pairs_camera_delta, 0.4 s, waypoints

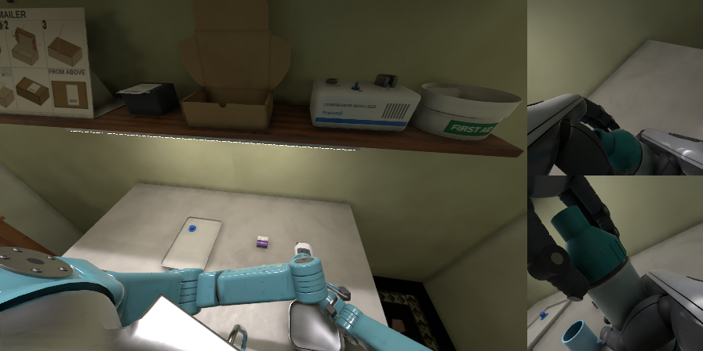R 77 353 620, -94 9 31, 19 -62 76, 0, tips 16 37 121, 21 56 122, 6 44 118. L 120 293 557, 0 77 64, -14 63 -76, 61, tips 15 -9 124, 21 -85 126, 4 -84 125. Base. Camera 1515, 0 -77 -64

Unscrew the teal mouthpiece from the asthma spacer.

R: position x=+0 y=+0 z=+0 rotation rx=-0.2 ry=+0.4 rz=-0.2 thumb thumb_x=+2 thumb_y=+24 thumb_z=-10 index index_x=-1 index_y=-11 index_z=-3 middle middle_x=-1 middle_y=-4 middle_z=-2 | L: position x=-1 y=+0 z=+1 rotation rx=-0.1 ry=+41.0 rz=+34.3 grip=+6 thumb thumb_x=+0 thumb_y=+3 thumb_z=+0 index index_x=+0 index_y=-3 index_z=+0 middle middle_x=+0 middle_y=-3 middle_z=+0 | base forward=+0 left=+0 turn_left=+0.0
